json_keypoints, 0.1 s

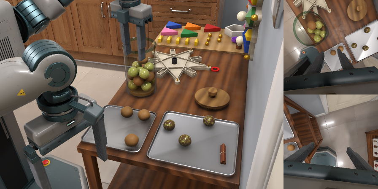R 605 -221 166, 0 0 -100, -27 -96 0, 128. L 514 228 224, -1 5 -100, 97 -25 -2, 52. Base. Camera 925 -511 636, -39 73 -56, 90 44 -5
{"right": {"points": [605.0, -220.5, 286.1, 625.3, -149.7, 165.9, 584.7, -292.0, 166.3]}, "left": {"points": [515.2, 221.5, 343.6, 549.0, 219.1, 223.0, 479.5, 236.9, 224.5]}, "base": [0.0, 0.0, 0.000]}

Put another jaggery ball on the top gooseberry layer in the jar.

{"right": {"points": [605.2, -220.7, 286.0, 625.4, -149.8, 165.8, 584.8, -292.1, 166.1]}, "left": {"points": [535.8, 163.9, 307.1, 568.1, 152.6, 186.6, 503.4, 183.6, 187.7]}, "base": [0.0, 0.1, 0.000]}
